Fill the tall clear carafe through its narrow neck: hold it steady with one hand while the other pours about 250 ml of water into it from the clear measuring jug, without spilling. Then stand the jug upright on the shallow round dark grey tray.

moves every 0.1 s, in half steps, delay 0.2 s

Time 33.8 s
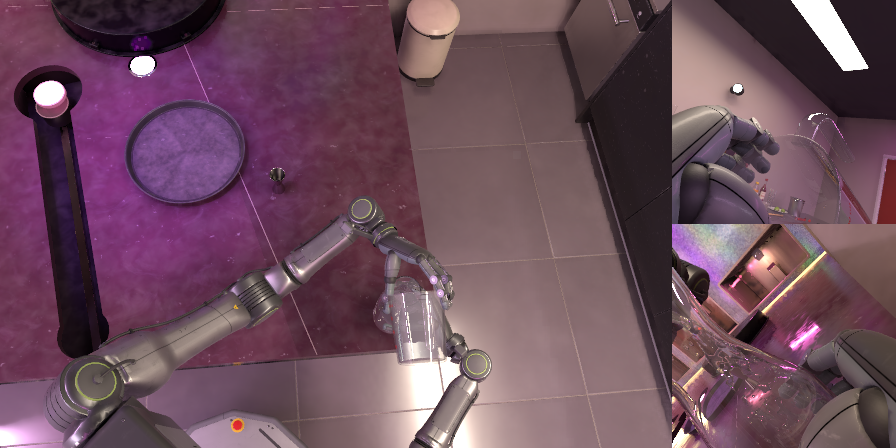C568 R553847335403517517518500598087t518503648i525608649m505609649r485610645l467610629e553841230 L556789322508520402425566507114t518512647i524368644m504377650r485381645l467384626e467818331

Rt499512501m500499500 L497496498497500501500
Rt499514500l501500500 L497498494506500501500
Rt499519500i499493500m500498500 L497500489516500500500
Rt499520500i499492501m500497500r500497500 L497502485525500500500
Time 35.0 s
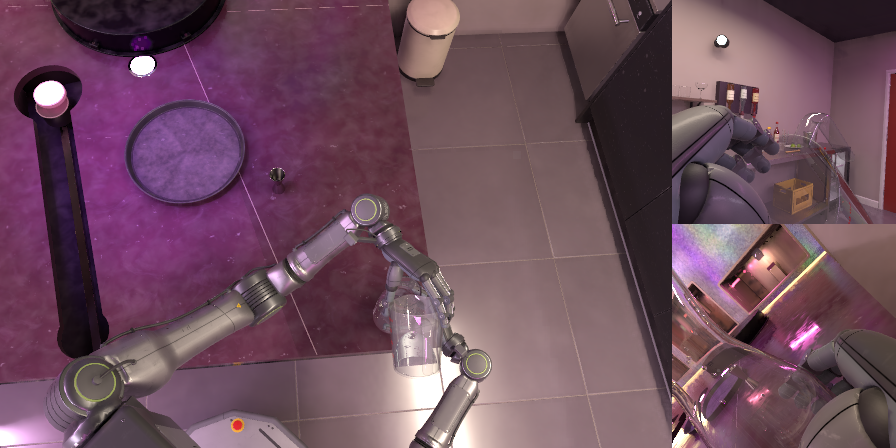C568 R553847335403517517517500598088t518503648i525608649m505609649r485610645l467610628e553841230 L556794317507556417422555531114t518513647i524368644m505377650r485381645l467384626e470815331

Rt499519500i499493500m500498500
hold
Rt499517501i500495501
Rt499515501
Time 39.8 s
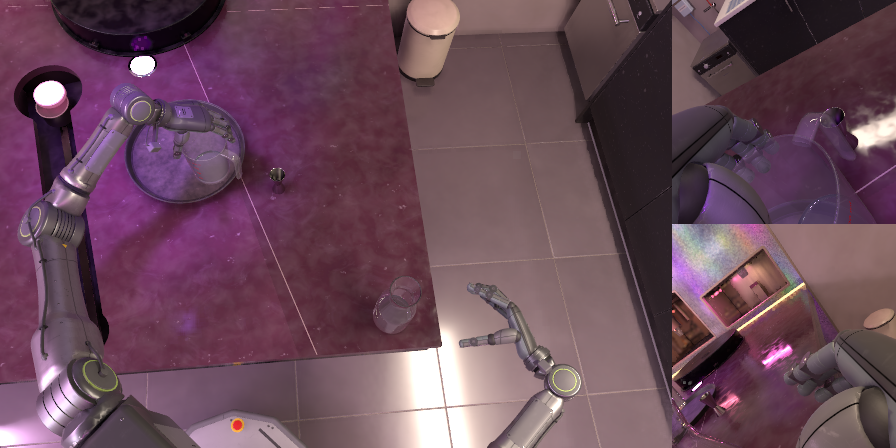C568 R596825325408531523523495597114t518487647i525624648m505624650r485626645l466623622e582818226 L428821435501600498408500461114t518513647i524367644m505377650r485381645l467384626e358792362

L428544574502474501500
L442544561502478501500
L455542546502482501500
L473536528502488501500
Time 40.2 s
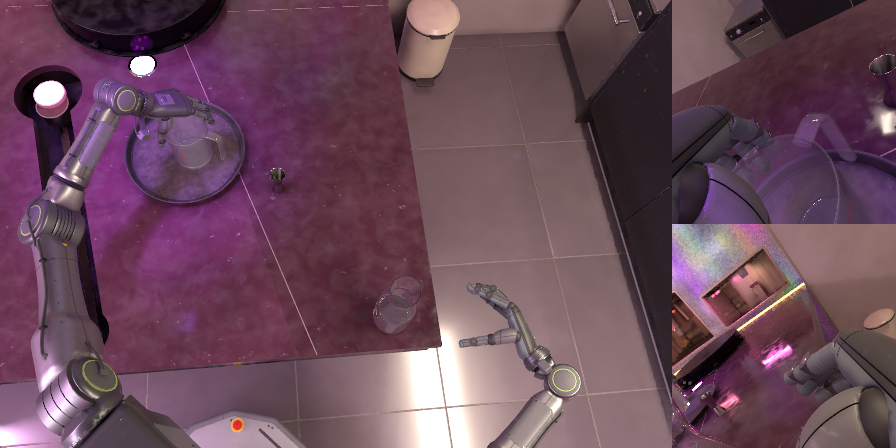C568 R596825325408531523523495597114t518487647i525624648m505624650r485626645l466623622e583818226 L413830450501600499416500446114t517513647i525367644m505377650r485381645l467384626e358791362

L485530514502492501500
L495522504
L499516502502496501500
Lt501467505m501519500
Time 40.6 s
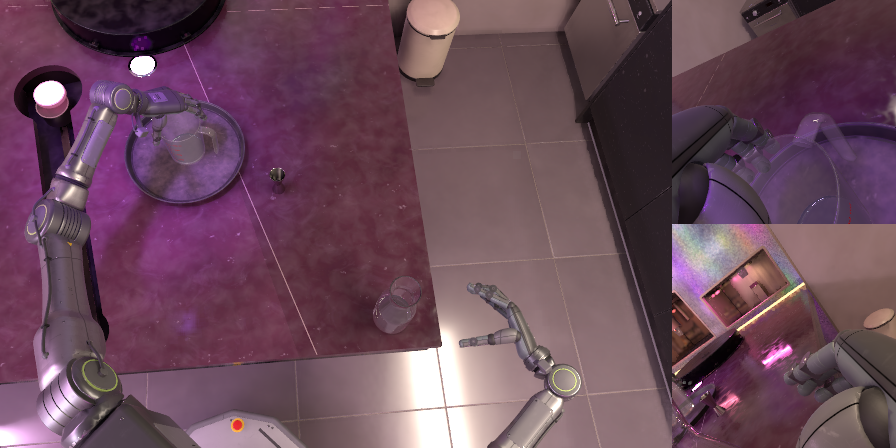C568 R596825325408531523523495597114t518487647i525624648m505624650r485626645l466623622e583818226 L408837456500600499420500440114t517512647i525367644m505377650r485381645l467384626e361793363

L501500498
L500496496503500499500
hold
hold
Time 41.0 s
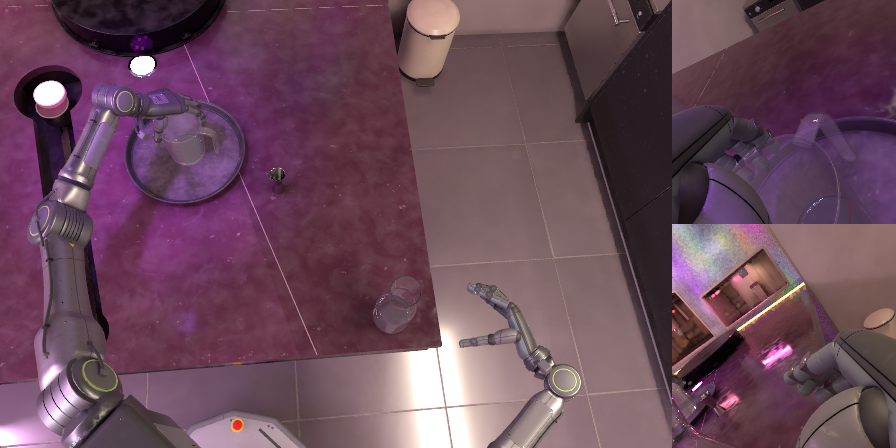C568 R596825325408531523523495597114t518487647i525624648m505624650r485626645l466623622e583818226 L408839456500600499421499439114t517512647i525367644m505377650r485381645l467384626e362794363

hold
hold
R500498496
R503498495 L504494493
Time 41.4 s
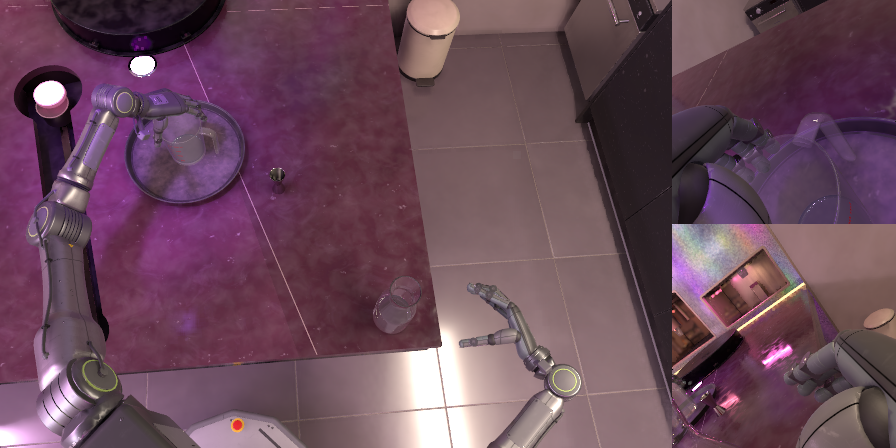C568 R596825325408531523523495597114t518487647i525624648m505624650r485626645l466623622e583817226 L408839456500600500421500439114t517512647i525367644m505377650r485381645l467384626e361794362

hold
R501496494
hold
hold
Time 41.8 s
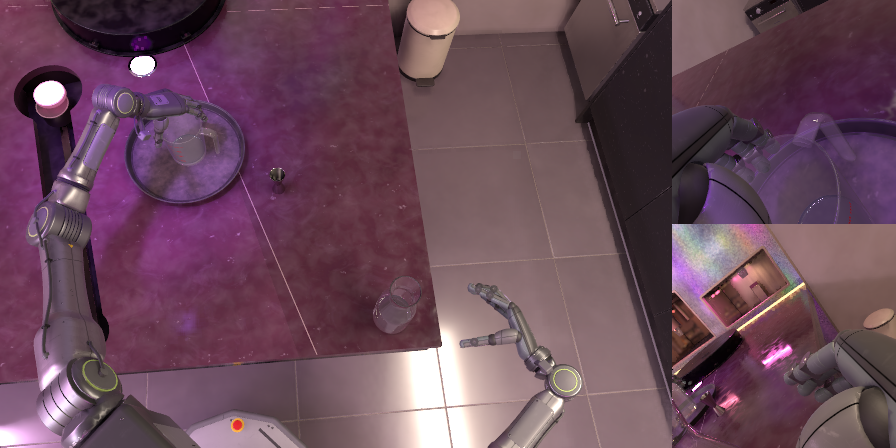C568 R596825325408531523523495597114t518487647i525624648m505624650r485626645l466623622e583817226 L408839456500600500421500439114t517512647i525367644m505377650r485381645l467384626e361794362

hold
L500498496t501477505i498514505m501513501
L500500496t500494502i499504502m500504501l500499500
Lt500499500i500500499m500499500
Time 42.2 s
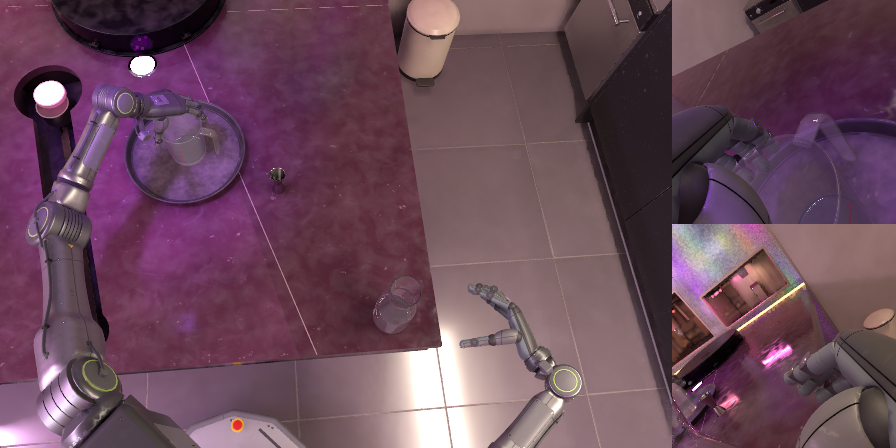C568 R596825325408531523523495597114t518487647i525624648m505624650r485626645l466623622e583817226 L408839456500600500421500439114t517512647i525367644m505377650r485381645l467384626e361794362

Lt500498500i500501500r500499500
L499498497t500499500i500501500m500499499r500498500l500499500
Li500499500l500499499
Lt499503498i500497498m500497498r500496500l500497499
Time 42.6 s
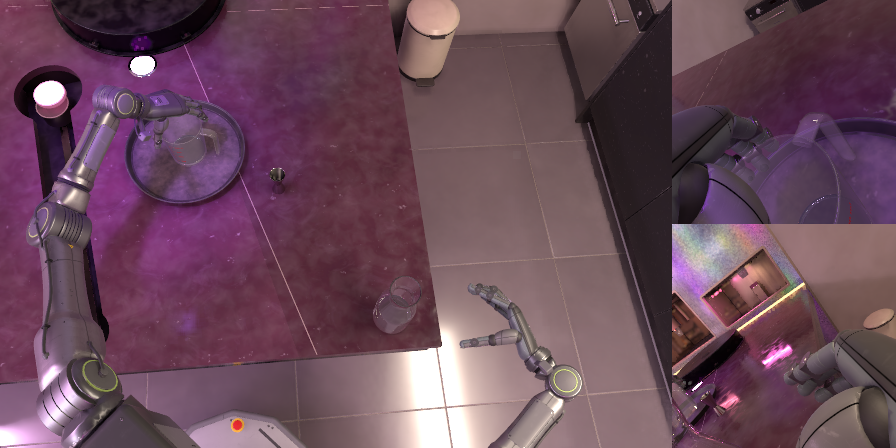C568 R596825325408531523523495597114t518487647i525624648m505624650r485626645l466623622e583817226 L408840456500600500421500439114t518515646i525366643m505375650r485381645l467383625e361795362

Lt499507495i500493495m500491494r500490497l500493496
R499498497 Lt500512492i500491492m500487491r500485493l499486492
Lt504514493i500490492m500487491r500483490l500484489
Lt501513493i500491491m500487490r500483488l499482486
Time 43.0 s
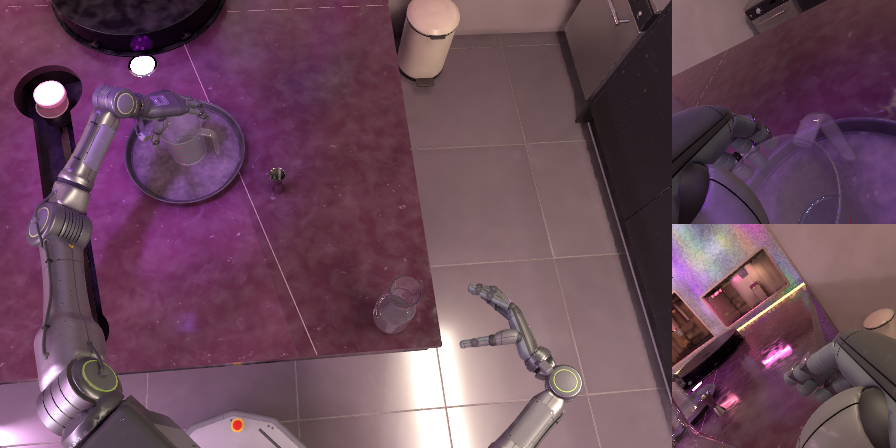C568 R596825325408531523523495597114t518487647i525624648m505624650r485626645l466623622e583817226 L408840456500600500421500439114t517519643i525361640m504370646r485373643l467379623e361795362

Lt499510492i500491492m500489492r500490492
Lt498506493i500495495m500492494r500492493l499492493
Li500499499r500495496l499495494
L500492496t501499501i499503502m500502502r500502502l501503502
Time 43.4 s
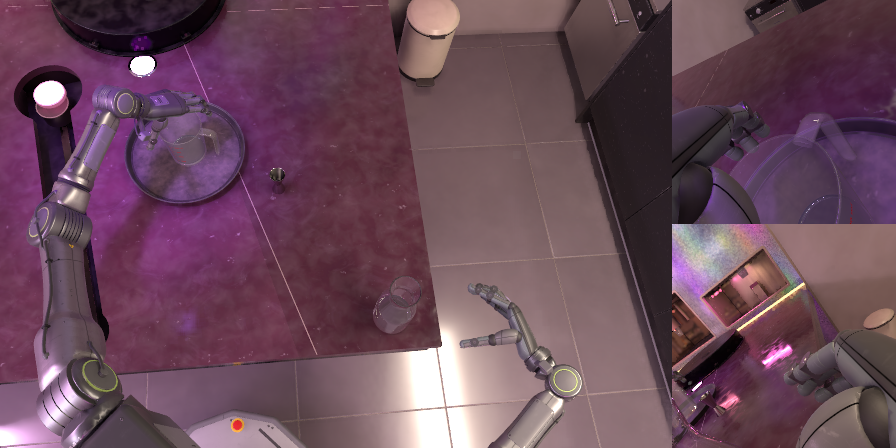C568 R596825325408531523523495597114t518487647i525624648m505624650r485626645l466623622e583817226 L408840456500600500421500439114t518536633i526349629m504354634r485355631l466359608e361795362

L500474496t500493506i499506506m500507506r500507506l501506506
L500448496t500490508i500508508m500510508r500511509l501508507
L501412494t500489507i500510509m500511508r500511508l500508506
L504390489497500498500i500511509m500511508r500511508l500509507
